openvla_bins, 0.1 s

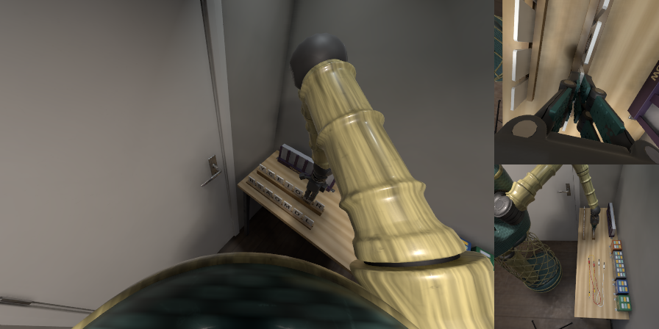R 326 162 964, 0 67 75, 67 -55 49, 4. Base. Head 2 48. Camera 1691, 0 -67 -74

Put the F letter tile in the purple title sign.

128 127 127 128 128 128 0 128 128 128 128 128
